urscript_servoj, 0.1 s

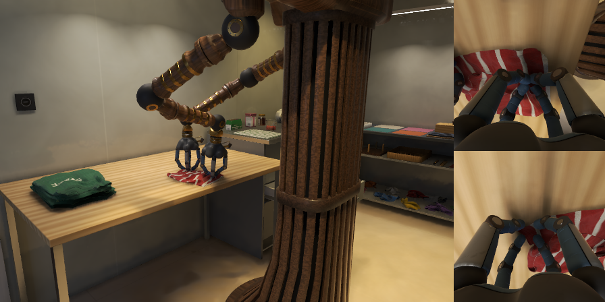R joints 12 73 -118 65 84 -58 -77, 721 -20 818, 0 0 -100, -72 70 0, 32, tips 0 -26 179, 26 0 178, 0 26 178, -26 0 178. L joints 26 62 -119 105 45 -74 140, 508 -12 824, 14 0 -99, -69 -71 -10, 5, tips 0 13 173, 9 3 171, 0 -12 173, -15 0 174. Torso joints 500. Base. Camera -684 1085 1319, 69 -69 -22, -71 -70 0
servoj([0.2142, 1.2654, -2.0515, 1.1314, 1.4648, -1.0172, -1.3475]) # right
rq_move(213) # right
set_thumb([0.000, -0.026, 0.179]) # right
set_index([0.026, 0.000, 0.178]) # right
set_middle([0.000, 0.026, 0.178]) # right
set_ring([-0.026, 0.000, 0.178]) # right
servoj([0.4576, 1.0751, -2.0700, 1.8306, 0.7854, -1.2875, 2.4352]) # left
rq_move(248) # left
set_thumb([0.000, 0.013, 0.173]) # left
set_index([0.009, 0.003, 0.171]) # left
set_middle([0.000, -0.012, 0.173]) # left
set_ring([-0.015, 0.000, 0.174]) # left
set_torso([0.500])
set_base([0.000, 0.000, 0.0000])

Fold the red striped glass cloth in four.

servoj([0.2139, 1.2626, -2.0518, 1.1279, 1.4637, -1.0155, -1.3493]) # right
rq_move(210) # right
set_thumb([0.000, -0.027, 0.179]) # right
set_index([0.027, 0.000, 0.179]) # right
set_middle([0.001, 0.028, 0.179]) # right
set_ring([-0.025, 0.000, 0.179]) # right
rq_move(255) # left
set_thumb([0.000, -0.005, 0.160]) # left
set_index([-0.019, 0.000, 0.149]) # left
set_middle([0.000, 0.018, 0.149]) # left
set_ring([0.018, 0.000, 0.148]) # left
